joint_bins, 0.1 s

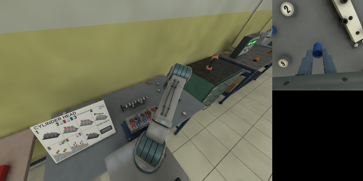R joints 60 54 10 79 -11 48 -108, 425 -493 75, 0 0 -100, -88 48 0, 19. Torso joints 604. Base. Head -29 45. Camera -5 109 779, 62 -35 -70, -49 -87 0

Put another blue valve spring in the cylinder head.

130 116 130 143 127 124 124 0 128 128 128 128 128 128
